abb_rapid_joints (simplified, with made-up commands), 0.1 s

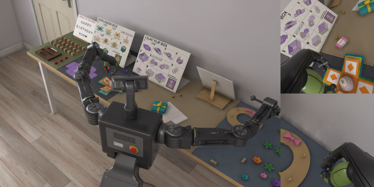R joints 89 72 -82 52 85 -55 0, 540 -663 105, 6 -3 -100, 93 -35 7, 5, tips 15 36 124, 23 54 125, 6 57 125, -10 41 57, -21 41 52. L joints 92 46 -76 37 113 -86 -67, 599 407 133, 1 -1 -100, -52 85 -1, 38, tips 15 -20 124, 24 -73 125, 6 -74 125, -10 -40 66, -21 -39 59. Torso joints 286. Base. Camera -935 -443 1340, 72 29 -63, 37 -93 -1
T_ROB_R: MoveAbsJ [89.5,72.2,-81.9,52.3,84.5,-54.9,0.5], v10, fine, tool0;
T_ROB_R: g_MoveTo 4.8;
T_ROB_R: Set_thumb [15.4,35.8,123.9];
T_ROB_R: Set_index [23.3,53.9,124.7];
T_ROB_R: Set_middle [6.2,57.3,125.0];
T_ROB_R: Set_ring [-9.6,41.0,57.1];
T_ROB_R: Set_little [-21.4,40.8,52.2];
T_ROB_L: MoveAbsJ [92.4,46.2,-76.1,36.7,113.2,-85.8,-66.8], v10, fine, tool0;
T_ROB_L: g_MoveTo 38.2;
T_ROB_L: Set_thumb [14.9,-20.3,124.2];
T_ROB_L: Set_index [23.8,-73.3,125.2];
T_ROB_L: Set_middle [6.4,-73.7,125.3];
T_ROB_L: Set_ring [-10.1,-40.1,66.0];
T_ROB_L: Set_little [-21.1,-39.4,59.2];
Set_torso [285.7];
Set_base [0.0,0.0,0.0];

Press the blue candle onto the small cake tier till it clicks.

T_ROB_R: MoveAbsJ [96.9,76.0,-84.2,62.3,80.2,-61.1,7.8], v400, fine, tool0;
T_ROB_R: g_MoveTo 0.0;
T_ROB_R: Set_thumb [15.4,43.8,120.9];
T_ROB_R: Set_index [22.5,50.7,123.5];
T_ROB_R: Set_middle [6.2,52.3,123.0];
T_ROB_R: Set_ring [-10.5,41.7,56.6];
T_ROB_R: Set_little [-21.4,41.7,51.2];
T_ROB_L: MoveAbsJ [92.3,46.2,-76.1,36.7,113.2,-85.7,-66.8], v20, fine, tool0;
T_ROB_L: g_MoveTo 38.6;
T_ROB_L: Set_thumb [15.0,-20.0,124.3];
T_ROB_L: Set_index [23.8,-73.2,125.1];
T_ROB_L: Set_middle [6.5,-74.0,125.2];
T_ROB_L: Set_ring [-10.2,-40.7,65.4];
T_ROB_L: Set_little [-21.4,-39.5,58.4];
Set_torso [286.9];
Set_base [0.0,0.1,0.0];
